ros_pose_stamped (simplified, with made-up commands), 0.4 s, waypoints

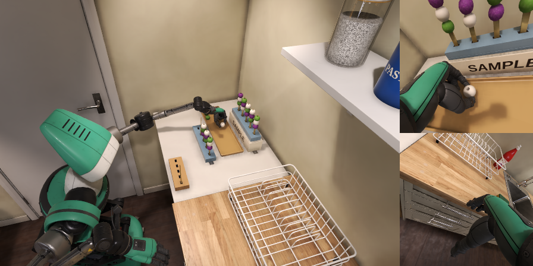R 401 -355 93, 0 0 -100, 100 0 0, 96, tips 15 -12 123, 21 106 124, 4 106 125, -13 107 122, -28 104 102. L 783 423 10, 29 -21 -93, -81 -57 -12, 14, tips 15 -25 124, 16 -63 125, 6 -44 69, -10 -40 62, -21 -39 55. Base. Camera 541 -723 988, 7 74 -67, 100 -9 0
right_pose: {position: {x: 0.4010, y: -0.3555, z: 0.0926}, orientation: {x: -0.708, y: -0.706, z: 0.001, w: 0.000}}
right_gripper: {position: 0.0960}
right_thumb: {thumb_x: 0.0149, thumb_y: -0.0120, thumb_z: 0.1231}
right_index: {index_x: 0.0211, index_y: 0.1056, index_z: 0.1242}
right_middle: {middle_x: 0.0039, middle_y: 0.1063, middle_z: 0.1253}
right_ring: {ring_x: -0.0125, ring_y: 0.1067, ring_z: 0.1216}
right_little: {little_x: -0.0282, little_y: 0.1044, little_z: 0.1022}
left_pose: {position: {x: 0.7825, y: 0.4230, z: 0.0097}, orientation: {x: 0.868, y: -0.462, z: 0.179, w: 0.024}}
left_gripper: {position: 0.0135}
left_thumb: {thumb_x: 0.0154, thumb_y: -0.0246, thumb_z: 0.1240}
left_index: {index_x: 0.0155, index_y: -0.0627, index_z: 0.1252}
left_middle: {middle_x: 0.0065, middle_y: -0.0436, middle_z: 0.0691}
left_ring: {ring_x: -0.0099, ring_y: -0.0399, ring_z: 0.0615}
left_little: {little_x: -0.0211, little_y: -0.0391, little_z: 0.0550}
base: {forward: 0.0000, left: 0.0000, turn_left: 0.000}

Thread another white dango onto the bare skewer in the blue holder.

right_pose: {position: {x: 0.4005, y: -0.3556, z: 0.0927}, orientation: {x: -0.708, y: -0.706, z: 0.000, w: 0.000}}
left_pose: {position: {x: 0.7278, y: 0.4081, z: 0.0842}, orientation: {x: 0.852, y: -0.490, z: 0.180, w: 0.029}}
left_gripper: {position: 0.0000}
left_thumb: {thumb_x: 0.0154, thumb_y: -0.0305, thumb_z: 0.1230}
left_index: {index_x: 0.0157, index_y: -0.0586, index_z: 0.1241}
left_middle: {middle_x: 0.0064, middle_y: -0.0436, middle_z: 0.0672}
left_ring: {ring_x: -0.0099, ring_y: -0.0410, ring_z: 0.0595}
left_little: {little_x: -0.0208, little_y: -0.0402, little_z: 0.0538}
base: {forward: -0.0002, left: 0.0000, turn_left: 0.000}
